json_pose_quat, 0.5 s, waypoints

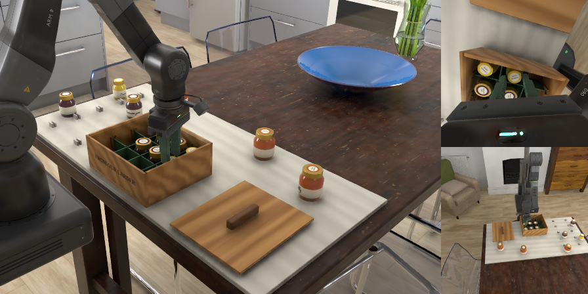R 409 -77 100, 0 0 -100, -93 -37 0, 35. Base. Camera -188 -888 697, 59 63 -50, 74 -67 2
{"arm": {"position": [0.409, -0.077, 0.100], "rotation": [0.001, -0.829, 0.559, 0.001], "gripper": 0.035}, "base": [0.000, 0.000, 0.000]}

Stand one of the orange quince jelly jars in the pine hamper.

{"arm": {"position": [0.462, -0.087, 0.163], "rotation": [-0.001, -0.881, 0.473, -0.002], "gripper": 0.063}}
